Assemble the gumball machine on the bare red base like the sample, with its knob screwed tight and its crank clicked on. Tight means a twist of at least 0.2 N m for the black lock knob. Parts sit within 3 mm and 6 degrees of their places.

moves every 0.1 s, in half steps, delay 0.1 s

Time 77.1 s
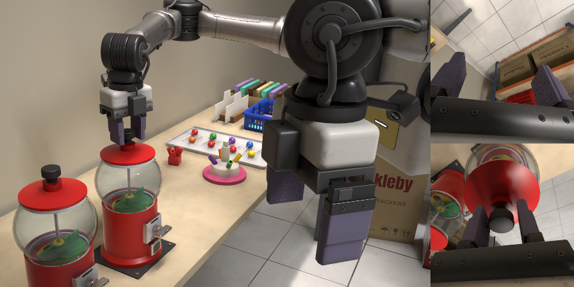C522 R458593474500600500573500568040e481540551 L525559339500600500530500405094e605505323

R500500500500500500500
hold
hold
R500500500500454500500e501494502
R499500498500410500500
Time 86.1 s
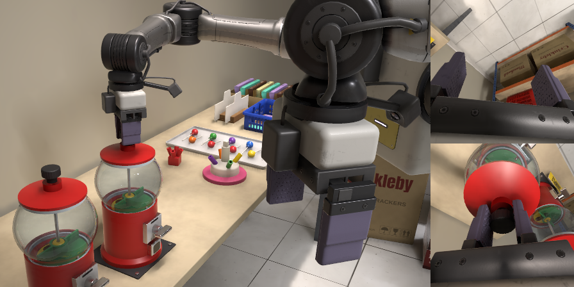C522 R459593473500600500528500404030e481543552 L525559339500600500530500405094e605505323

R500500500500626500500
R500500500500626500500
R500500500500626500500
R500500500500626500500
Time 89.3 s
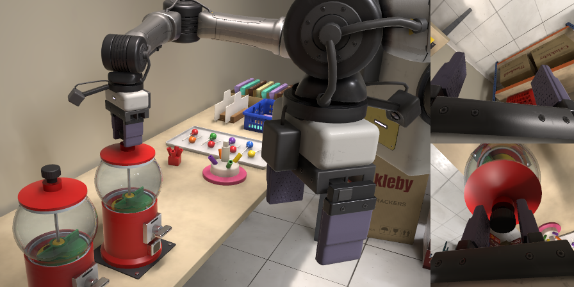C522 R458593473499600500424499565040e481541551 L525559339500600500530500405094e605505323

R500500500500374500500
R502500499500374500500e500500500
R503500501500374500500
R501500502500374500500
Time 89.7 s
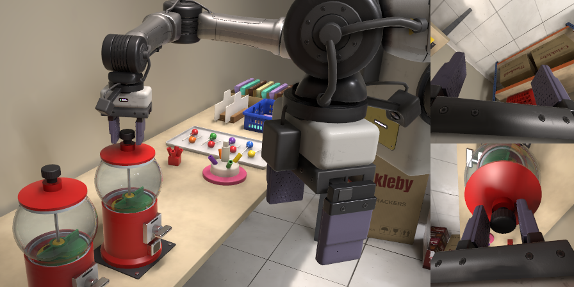C522 R459593473499600499402499482040e481541552 L525559339500600500530500405094e605505323

R501500502500374500500
R500500500500374500500e500500500
R500500500502374499500
R500500500502374499500
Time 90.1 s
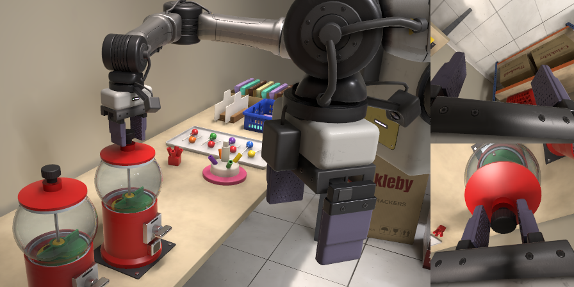C522 R459593473500600500453500412040e481542552 L525559339500600500530500405094e605505323

R501500502500374500500
R501500502500374500500e500502500
R499500503500382500484
R500500500500424500500
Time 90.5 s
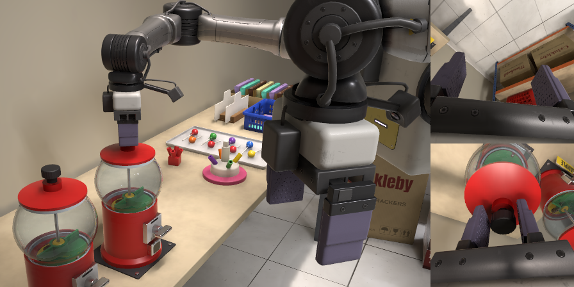C522 R459593473500600500537500407040e481543552 L525559339500600500530500405094e605505323

R500502500500470500500
R500500500
hold
hold
R500500500500508500493
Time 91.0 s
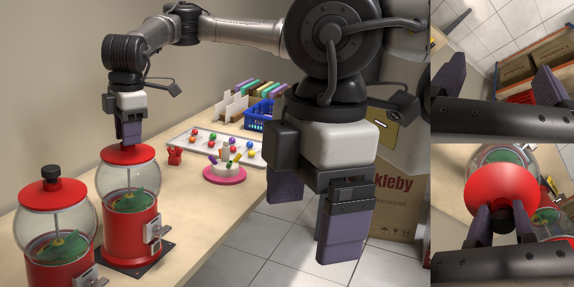C522 R459593473500600500549500413030e481543552 L525559339500600500530500405094e605505323

R500500500500550500504
R500500500500596500500e501492502
R500500500500620500500
R500500500500624500500
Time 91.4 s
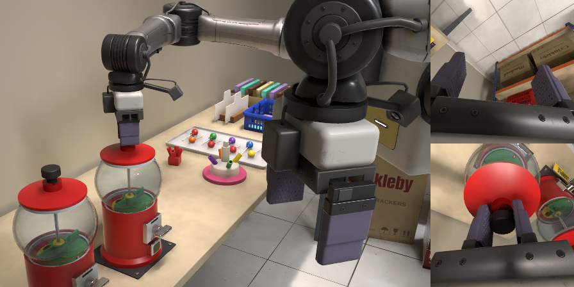C522 R459593473500600500507500400030e481542552 L525559339500600500530500405094e605505323

R500500500500626500500
R498500501500628500500
R498500501500628500500e500496500
R499500503500626500500
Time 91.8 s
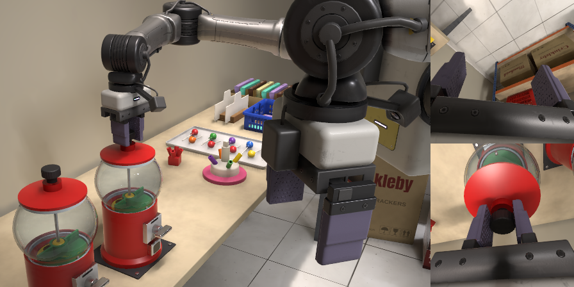C522 R459593473500600500427500432030e481542551 L525559339500600500530500405094e605505323

R499500503500626500500
R499500503500626500500e501494502
R499500503500626500500
R500500504500626500500
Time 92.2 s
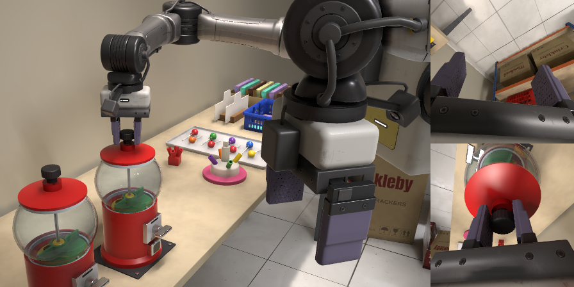C522 R458593473500600499401500514030e481541551 L525559339500600500530500405094e605505323

R502500503500626500500
R502500503500626500500e501492502
R502500503500626500500
R502500503500628500500
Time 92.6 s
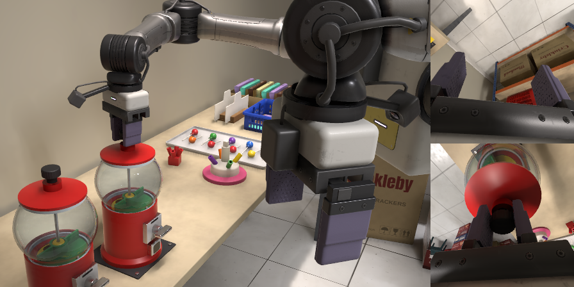C522 R458593473499600500449500586030e481540551 L525559339500600500530500405094e605505323

R504500502500626500500
R504500502499626498510e501496502
R504500502499626498500
R504500502500618500500
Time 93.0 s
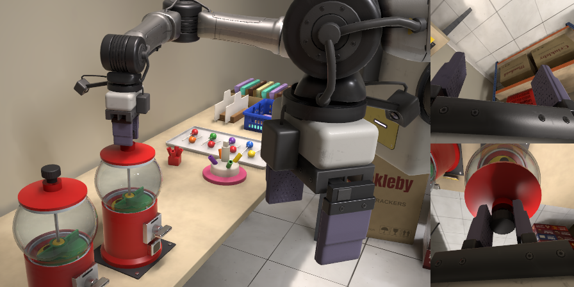C522 R458593473499600500535500594030e481540551 L525559339500600500530500405094e605505323

R503500501500576500500
R503500501500532500500
R500500500
hold
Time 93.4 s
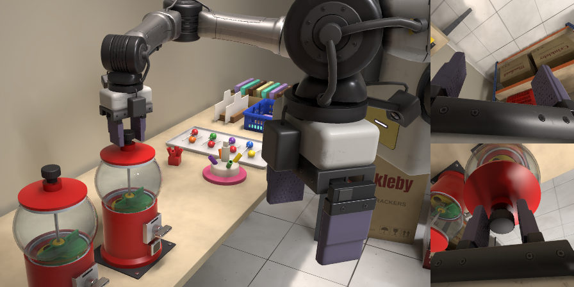C522 R458594474499600501573500568040e481540551 L525559339500600500530500405094e605505323

hold
hold
R500500500500452500500e501494502
R499500498500404500500
R501500497500380500500
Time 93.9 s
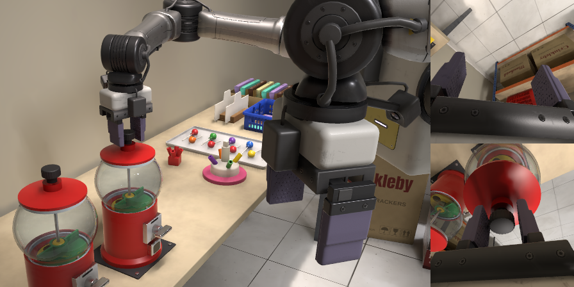C522 R458594474499600500557500582040e481540551 L525559339500600500530500405094e605505323

R502500499500378500500
R502500499500378500500
R500500500500378500500e500500500
R499500498500378500500
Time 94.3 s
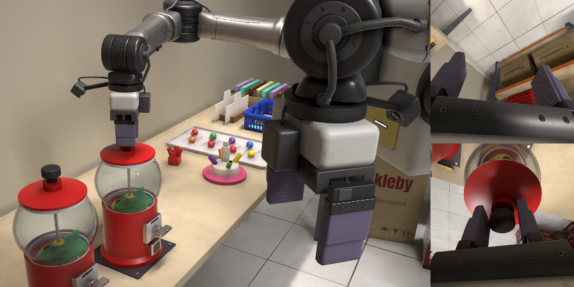C522 R458594473499600500474500597040e481541551 L525559339500600500530500405094e605505323

R500500500500378500500
R502502499500378500500
R502500499500378500500e500500500
R502498499500378500500
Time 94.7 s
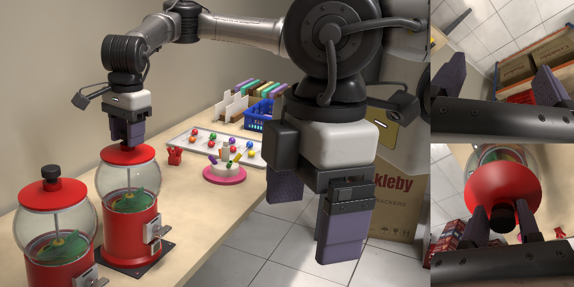C522 R458594473500600500410500543040e481542551 L525559339500600500530500405094e605505323

R500498500500378500500
R501502502500378500500
R501500502500378500500e500502500
R501500502500380500500
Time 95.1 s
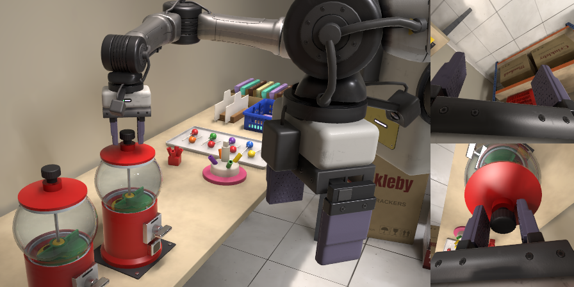C522 R459594473500600499409500459040e481542552 L525559339500600500530500405094e605505323

R500500500500380500500
R501500502500378500500e500502500
R501500502500378500500
R501500502500378500500
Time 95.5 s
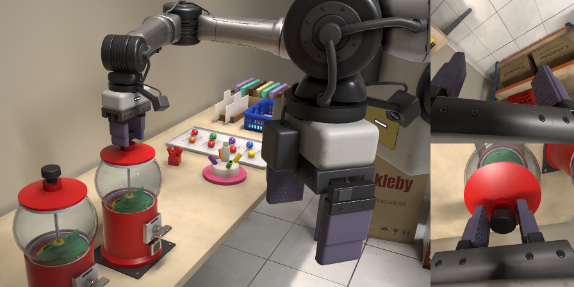C522 R459593473500600500471500404040e481543552 L525559339500600500530500405094e605505323

R500502500500386500484e500498500
R500500500500426500500
R500498500500470500500
R498500501
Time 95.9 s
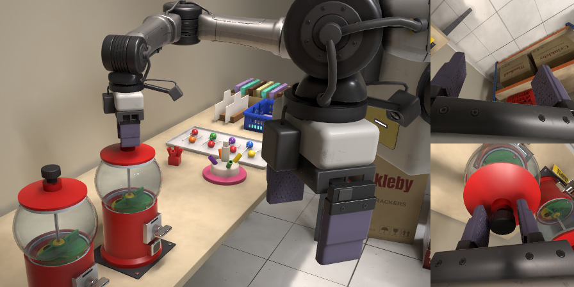C522 R459594473500600500535500406039e481542552 L525559339500600500530500405094e605505323

hold
hold
R500500500500508500500
R500500500500544500493
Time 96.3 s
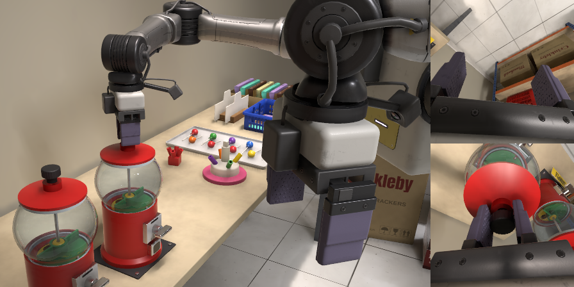C522 R459593473501600500535500406030e481542552 L525559339500600500530500405094e605505323

R500500500500586500504
R500502500500608500500
R500502500500612500500
R500502500500612500500e501492502
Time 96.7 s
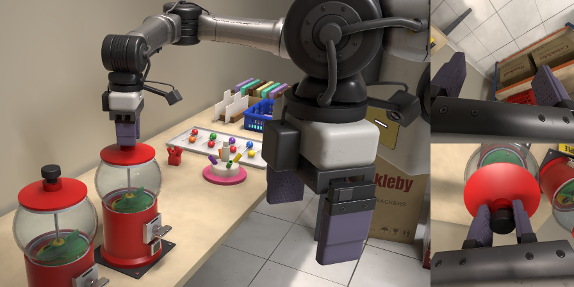C522 R459593473500600500477500403030e481543552 L525559339500600500530500405094e605505323

R498502501500612500500
R498502501500612500500
R498502501500612500500
R499502503500612500500
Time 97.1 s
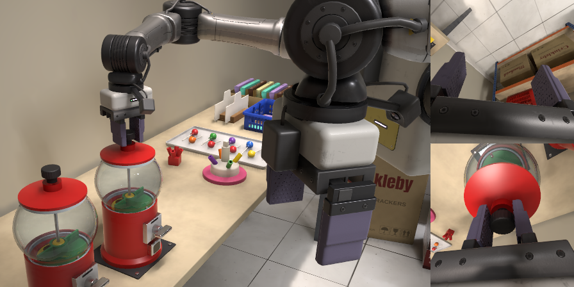C522 R458594473500600499415500448030e481542551 L525559339500600500530500405094e605505323

R499502503500612500500
R499502503500612500500e501492502
R500502504500614500500
R502502503500614500500
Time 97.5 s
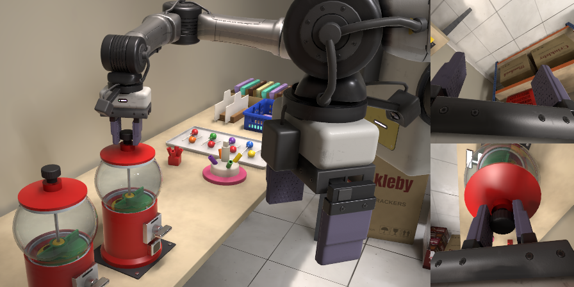C522 R458594473499600499403500524030e481541551 L525559339500600500530500405094e605505323

R502502503500612500500
R502502503500612500500
R502502503500610500500e501492502
R504502502499598498500
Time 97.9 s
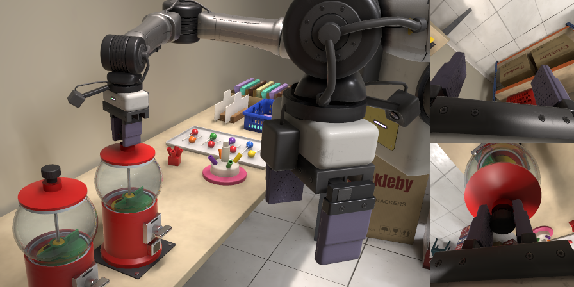C522 R458594473499600500450500587030e481541551 L525559339500600500530500405094e605505323

R504502502499584498500
R504502502499566498500
R504502502499550498500
R504502500499528498500
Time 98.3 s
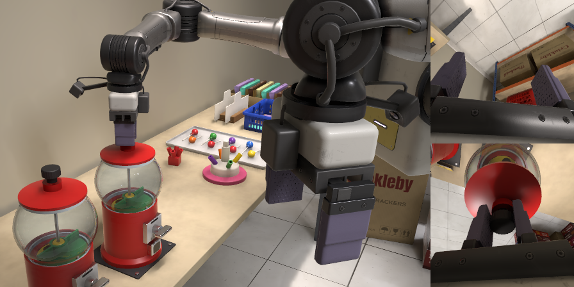C522 R458594473499600500503500600030e481540551 L525559339500600500530500405094e605505323

hold
R504502500
hold
R504502500500508500500
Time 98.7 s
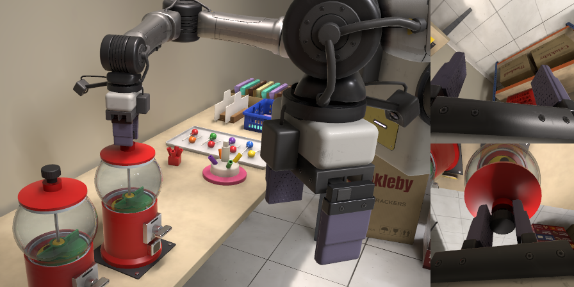C522 R458594473499600500511500599030e481540551 L525559339500600500530500405094e605505323

R504502500500540500500
R506502501499572498500
R506502501499586498500e501494502
R503502501499582498500
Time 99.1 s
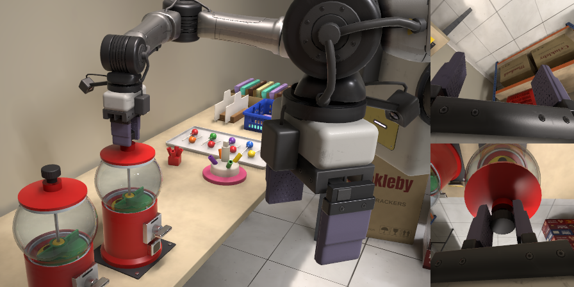C522 R458594473499600500543500591031e481540551 L525559339500600500530500405094e605505323

R501502502500568500500
R501502502500554500500
R501502502502532499500
hold
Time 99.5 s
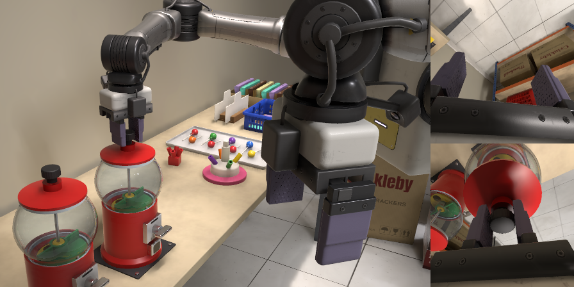C522 R458594473500600500576500565031e481540551 L525559339500600500530500405094e605505323

R501500502500504500500
hold
R501500502500504500490
R501500502500512500500
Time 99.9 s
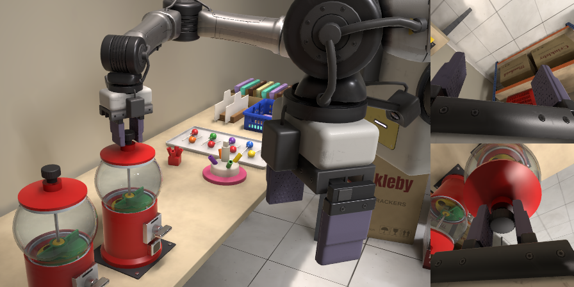C522 R458594473500600500578500563030e481540551 L525559339500600500530500405094e605505323

R499500503500520500500
R499500503500524500500
R499500503500524500500
R501500502500526500500
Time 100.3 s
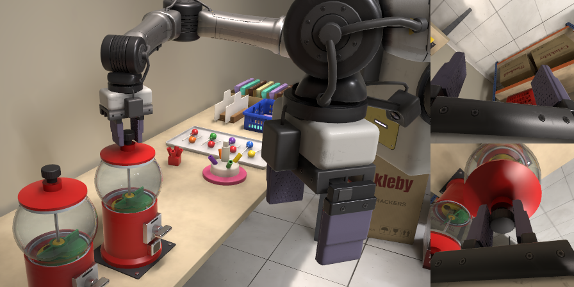C522 R458594473500600500585500552030e481540551 L525559339500600500530500405094e605505323

R501500502500526500500
hold
hold
R501500502502506499500
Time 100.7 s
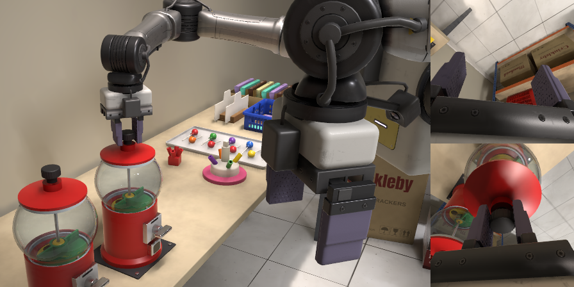C522 R458594473500600500590500544030e481540551 L525559339500600500530500405094e605505323

hold
hold
R501502502500504500530
hold
hold
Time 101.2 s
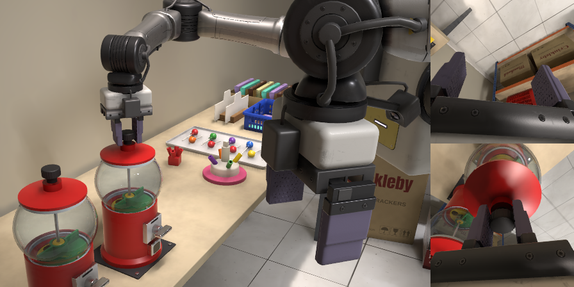C522 R458594473500600500590500543031e481540551 L525559339500600500530500405094e605505323

hold
hold
hold
R500498500
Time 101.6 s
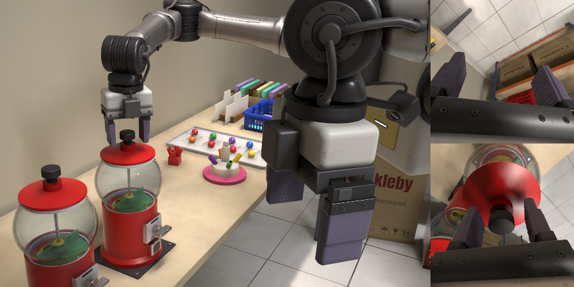C522 R458594474500600500591500542060e481540551 L525559339500600500530500405094e605505323

hold
R500496500
R500482500
R502462499500500500534
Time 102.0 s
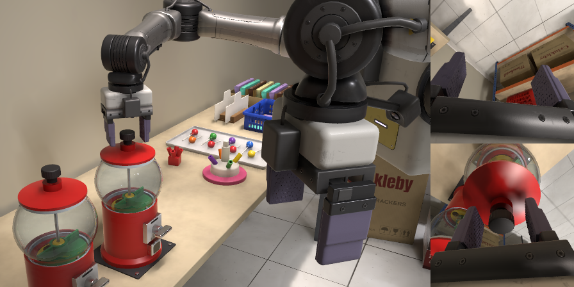C522 R458593474500600501591500542060e481539551 L525559339500600500530500405094e605505323

R509444499
R523438500
R550442504e510464513
R572450507
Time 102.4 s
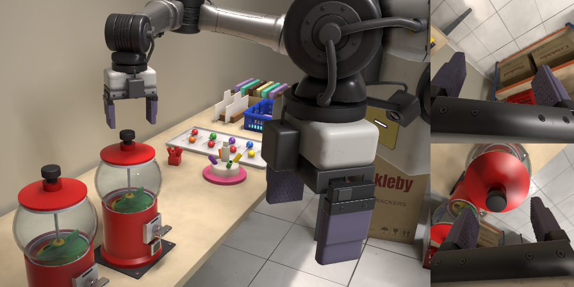C522 R463581474500600500591500542082e483533553 L525559339500600500530500405094e605505323

R582456508
R580460507
R563470506
R544480503
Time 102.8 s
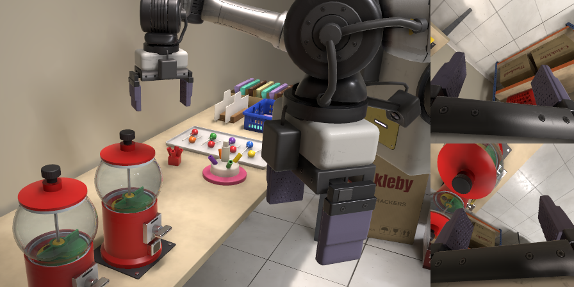C522 R479573475499600500591500542094e485528556 L525559339500600500530500405094e605505323

R523490500
hold
hold
hold
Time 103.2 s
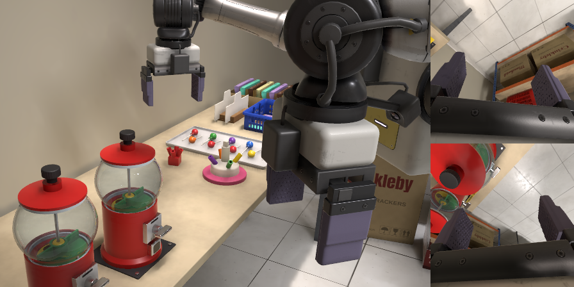C522 R482571475500600500591500542094e485528557 L525559339500600500530500405094e605505323

hold
hold
hold
hold
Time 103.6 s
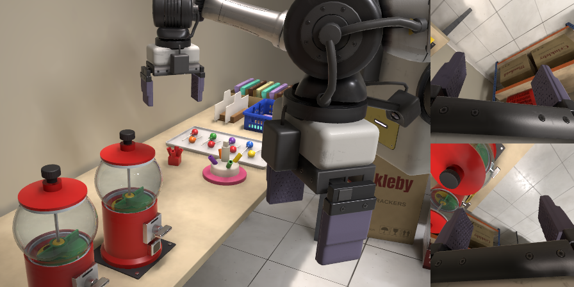C522 R482571475500600500591500542094e485528557 L525559339500600500530500405094e605505323

hold
hold
hold
hold
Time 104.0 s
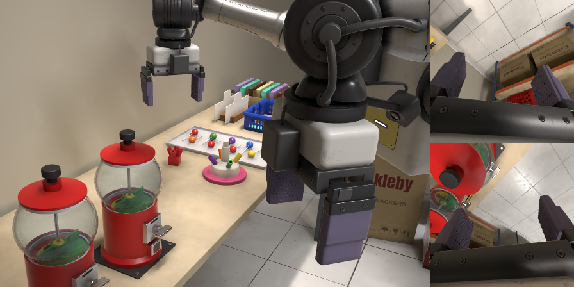C522 R482571475500600500591500542094e485528557 L525559339500600500530500405094e605505323

done
